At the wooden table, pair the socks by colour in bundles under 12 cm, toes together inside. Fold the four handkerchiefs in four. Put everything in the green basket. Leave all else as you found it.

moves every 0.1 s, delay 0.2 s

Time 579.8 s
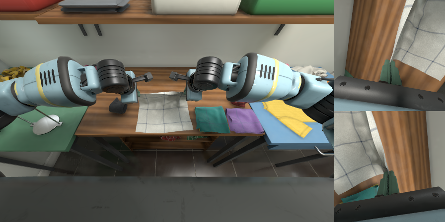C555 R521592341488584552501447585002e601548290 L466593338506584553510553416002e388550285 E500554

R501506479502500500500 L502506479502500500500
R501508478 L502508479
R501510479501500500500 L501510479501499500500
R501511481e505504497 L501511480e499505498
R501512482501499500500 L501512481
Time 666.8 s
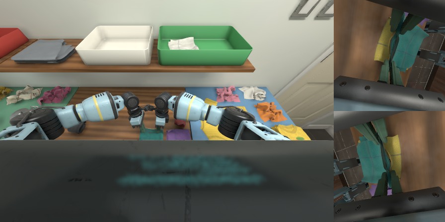C555 R485651322482594471500529596010e560587299 L465651321519594471500471404005e395579292 E500554

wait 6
R500504501 L500503501
R500507502 L500506502
R500508502 L500507503
R500507502 L499507503
R500507502 L499507502
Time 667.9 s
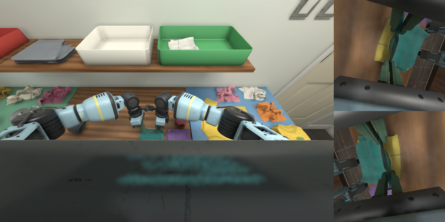C555 R485653322482594471500529596010e559588298 L465653322519594471500471404005e396580292 E500554

R500506502 L500506501
R500504501 L500504501
hold
hold
hold
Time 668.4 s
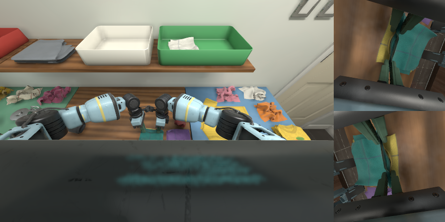C555 R485656323482594471500529596010e558589298 L465656323519594471500471404005e397581292 E500554

hold
R500500503500500499510 L500500503500500500513
R500499506500500499522 L500499505500500500527
R500498508 L500498507
R500497508500500501513 L500498509500500500524
R500497508 L500497509
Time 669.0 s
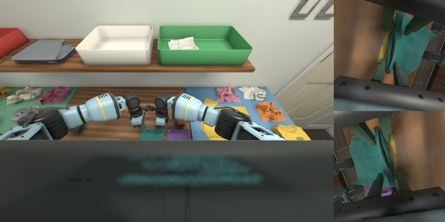C555 R485656325483594471501529596032e557588298 L465655325519594471500471404032e398581293 E500554

R500497508 L500497508
R500497508 L500497508
R500496509 L501496509
R500494511 L500494510
R500492511 L500492511
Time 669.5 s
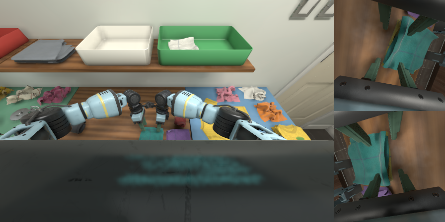C555 R485654330482594471500529596045e554586299 L465654330519594471500471404045e400580295 E500554

R500487508 L500487509e501490506
R500481505 L500481505
R500478502 L500477502
R500479499e506490506 L500479499
R500487498 L500487499
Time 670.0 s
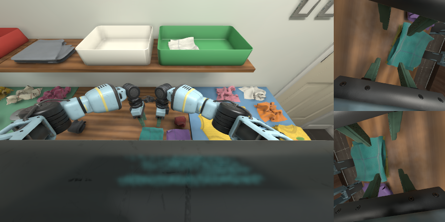C555 R485645333482594471500529596045e554582302 L465645333518594471500471404045e400576297 E500554

L500496499
hold
hold
B499499500
B495495500
B486488500
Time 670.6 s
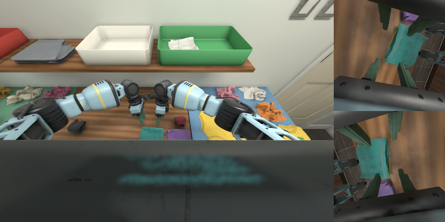C555 R485642333482594471500529596045e556580303 L465642333519594471500471404045e399574297 E500554

B477480500
R502499497501500500500 B470474500
B467471500
B467472500
R500500501 B472476500
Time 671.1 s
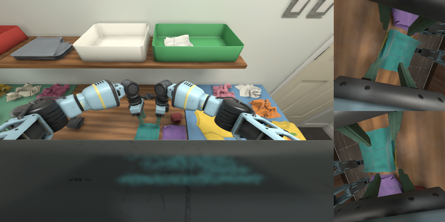C555 R485642333482594472500529596045e557580301 L465642333519594471499471404045e401574295 E500554

B479481500
B488489500
hold
hold
hold
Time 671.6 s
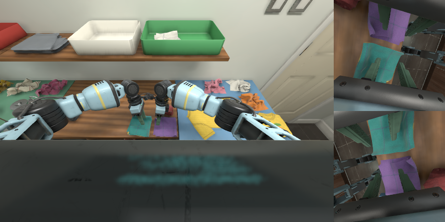C555 R484642333482594472500529596045e555580304 L465642333518594471500471404045e398574298 E500554

hold
hold
hold
hold
hold
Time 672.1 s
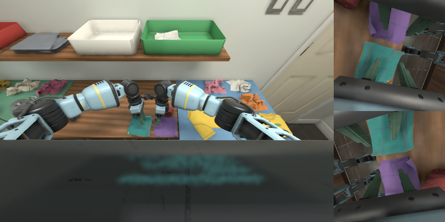C555 R485642333482594472500529596045e555580303 L465642333518594471500471404045e399574297 E500554

R504499501501497500500 L503500498501497500500
R508499502502493500500 L507499495502493500500
R511499503503490500500 L511499493504490500500
R513498503504487500500 L513499492505487500500
R515498504505485501500 L515499491505485500500
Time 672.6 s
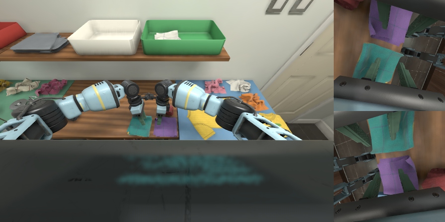C555 R487642334484595473494527596045e557580303 L467642332520595475506473404045e397575296 E500554

R516499505505484501500 L516499490505484500500
R516499505505484501500 L516499490505484501500
R515499505504484501500 L516500491505484501500
R514500504504484501500 L518500493505483500500
R513500504504484502500 L517500494504483500500
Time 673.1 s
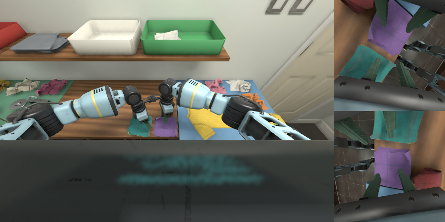C555 R495641336490597478466517592045e564578304 L475641327524597491534483408045e395577294 E500554

R512500504504484502500 L517499494504484501500
R512500505504484501500 L517500495504484501503
R511500504504483501500 L517500497504483501500e512505504
R509500503503483502500 L516500498504483501500
R508500503503484502500 L517501499504484501500
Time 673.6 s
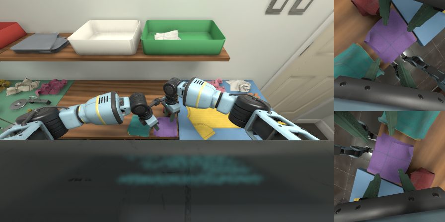C555 R502641338493598483438509578045e569577304 L485641323524597507562490422048e400581294 E500554

R508501503503484502500 L517502500504484501500
R508503503502484502500 L517503500503484502500
R507505503502484502500 L516504500503484502500
R506506503503483502500e505497500 L517505500503483502500
R506506503502483502500 L517506500503483503500
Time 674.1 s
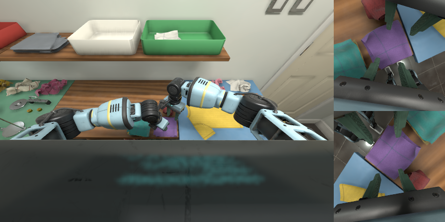C555 R507642340494599486417503555045e573576304 L494642323517597520583497444048e410586296 E500554

R506506503502484503500 L517507500502483503500
R506509502502484503500 L516508499502484503500
R505510502501483503500 L517508500502483503500
R504509502501484503500 L517509500502483503500
R503508501501485503500 L516509500502485503500
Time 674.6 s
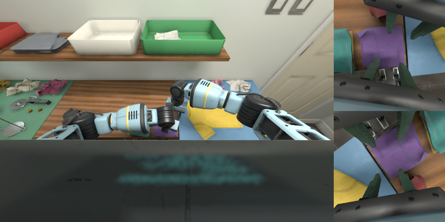C555 R510646342493599488404496526045e575576304 L503646323504596528596503474048e426592296 E500554

R502508501501487502500 L513507500501488503500e525503499
R501506501501490502500 L510505499501491502500e519501500
R500504500500493501500 L507504500501493501500
hold
hold
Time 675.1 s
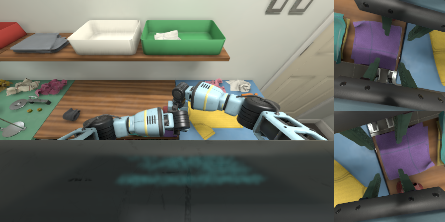C555 R511650342491599488400492502045e575578303 L511650323492595529600509498048e439594294 E500554

hold
hold
hold
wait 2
R499503501 L500504501500500499500
R498507501501500498500 L501507501500500498497
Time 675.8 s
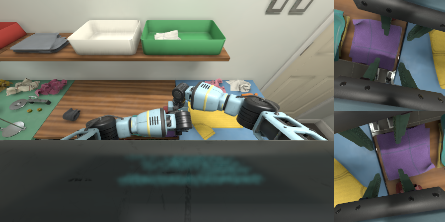C555 R511650342492599487400492500045e575578303 L511650323492595529600509500048e439594294 E500554

R497511501501500497500 L501511500499500497500
R497513501 L501513501500500497500
R498514501500500499500 L501513501
R499513500 L501512500
R500510500 L500510500
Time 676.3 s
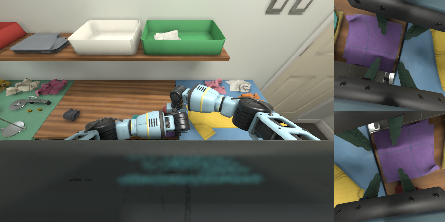C555 R510656343495599488400495500045e570580303 L512656323496596529600505500045e438597292 E500554

R500507500 L500507500
L500504500
hold
hold
hold
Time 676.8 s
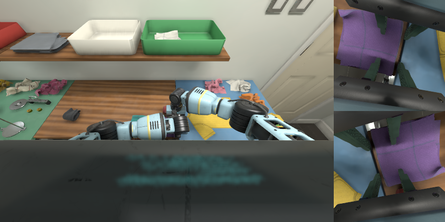C555 R510659343495599488400495500045e569581302 L512659323496595529600504500045e439598291 E500554

R501501500500500499500 L500500499
R501502499
R500502499 L500501499
R500502500 L500502500
R500502500 L500503500
R500503500 L500503500
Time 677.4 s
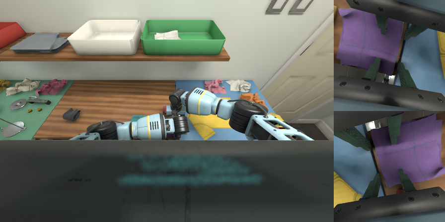C555 R510660342496599488400496500045e568582302 L512660323496595529600505500045e439598291 E500554

L500503500
R500503500
R500503500499500499494 L499503500499500500494
R498503500 L498503500
R498502500500499499494 L496502500500500499494
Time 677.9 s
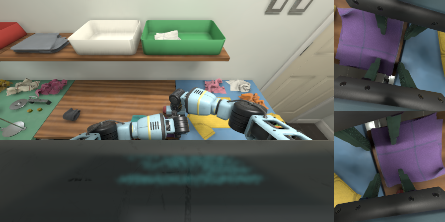C555 R510661343496599488400496500040e568582302 L512660323496596529600505500039e439598291 E500554

R498502500500500498500 L496502500500500497500
R498501500500500493496 L497501500500500493497
R497500500500500488500 L497501500499500488500
R498500500500500485496 L496501500499500486495
R498501500500500485500 L496502500500500485500
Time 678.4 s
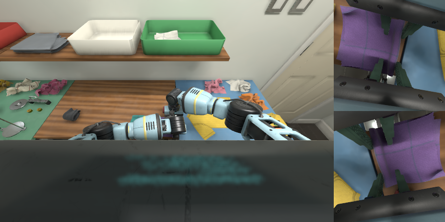C555 R508660343505599488400505500030e562581303 L510659323505596529600495500030e432599290 E500554

R498501500500500487494 L497502500500500487495
R497502500500500491500 L496503500500500492500
R499503500500500494500 L497504500500500495500
R499503500
hold
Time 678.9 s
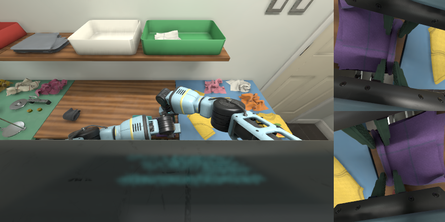C555 R507659343524596488403524500019e549579303 L509659323523593529597476499019e422601287 E500554

hold
hold
R499503500500500502494 L497504501499499502494
R497502500499500505500 L495504501499499505500
R496502500499500507491 L494503501499499508491
R497501501500500507500 L495502501499500508500
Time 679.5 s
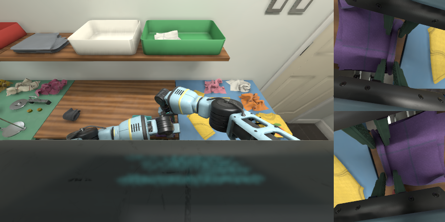C555 R506659342522597488403522500014e550579303 L508659323522593529597477500014e422601287 E500554

R498501500500500507495 L497502500500500507495
R498501500500500506495 L498501500500500505495
R499502500 L499502499500500504500
R500502500500500501500 L499502499
R500501500
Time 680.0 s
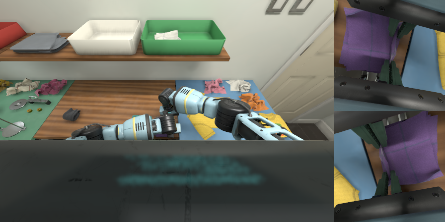C555 R505660343511599488401511500009e555580303 L507659324511595529599489500004e426600288 E500554

R500501500 L499502499499500500490
hold
hold
R500500500 L500501499
R500499500 L500500499
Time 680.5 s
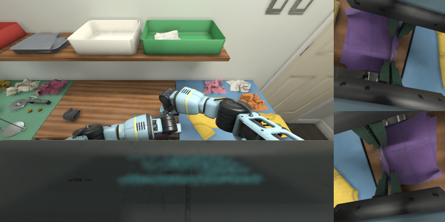C555 R505660342511599488401511500009e555580303 L507659324510595529599489500003e426600288 E500554

R500498501 L500498500
R500497501 L500497500
R500496500 L500496500
R500496499 L500496499
R500495500 L500495499
R500494500 L500494500
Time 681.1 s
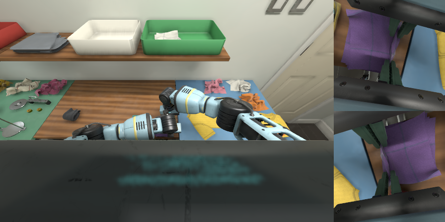C555 R505658342511599488401511500008e556580303 L507657323510595529599490500003e426600289 E500554

R500494500 L500493500
R500494500 L500494499
R500496500 L500496499
hold
hold
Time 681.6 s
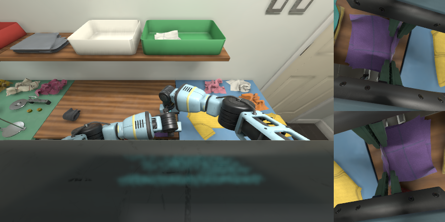C555 R505655342510599488401510500008e558578304 L506654323510595529599490500003e426599289 E500554

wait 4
R501500500500500501500
R503500500500500503510
R505501500500500504500
R506501500500500505529
R506501500500500506500
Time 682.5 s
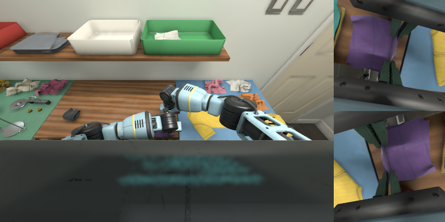C555 R506654343508599488400508500011e561579304 L507654323510595528599490500003e426599289 E500554

R506501499499500506511
R506501499499500505500
R506501500500500504505
R504501500500500504500
R502501500500500503500
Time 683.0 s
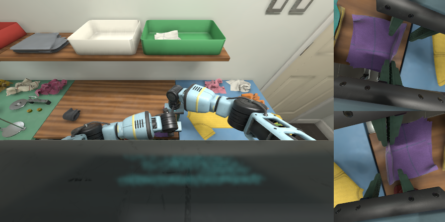C555 R509655342498599487400498500048e569580303 L506654323510595528599490500003e426599289 E500554

hold
hold
R497503499500500501500
R493505498500500503497
R494506499
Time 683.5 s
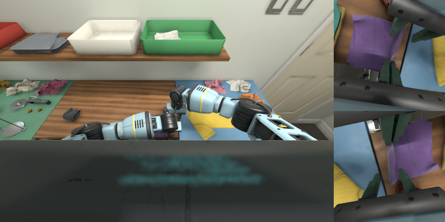C555 R510655343494599488400494500048e571581302 L506654323510595528599490500003e426599289 E500554

R497507500500500502500
R499509499
R500509499
R500505500
hold
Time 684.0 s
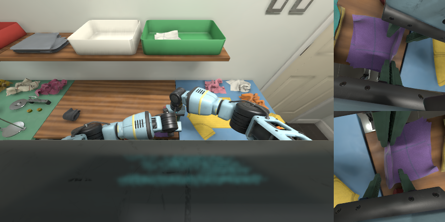C555 R508659342491599488400491500045e569583301 L506654323510595528599490500003e426599289 E500554

hold
R500501500
R499502500
R499502500
R499502500
hold
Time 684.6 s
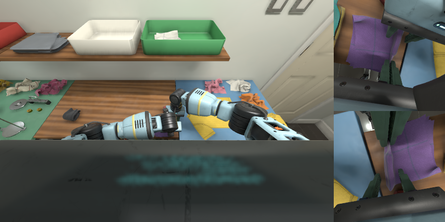C555 R508660342491599488400491500045e569583301 L506654323510595528599490500003e426599290 E500554

R499503500500500501500
R499502500 L500500501
hold
R498502500500500501495
R497501500
R495501500500500502492
R495501500500500503500
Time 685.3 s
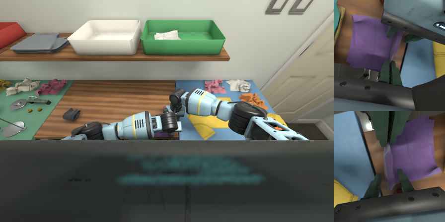C555 R507660342491599488400491500040e568583301 L506654323510595528599490500003e426599290 E500554

R496501500500500500494
R496501500500500496500 L500500500
R496500500500500491496
R496499500500500486500
R497500500500500484494
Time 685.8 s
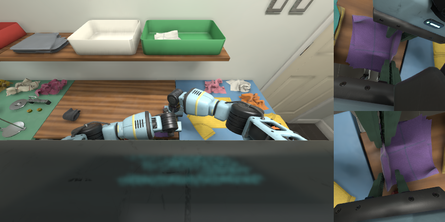C555 R505660342496599488400496500025e564583302 L506654323510595528599490500003e426599289 E500554

R497501500500500486500
R499501500500500490500
hold
hold
hold
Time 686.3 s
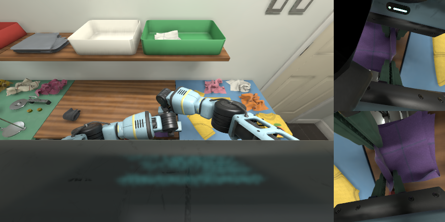C555 R504660342517598488401517500019e551580302 L507654323510595528599490500003e426599290 E500554

R500503500500500500495
R500502500500500502500
R500502500500500504495
R499501500500500504500
R498501500500500504495
R498502500500500504495
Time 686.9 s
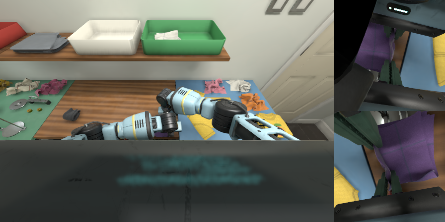C555 R504660342514598488401514500010e553581302 L507654323510595528599490500003e426599289 E500554

R498502500500500503500
hold
hold
hold
R500500500
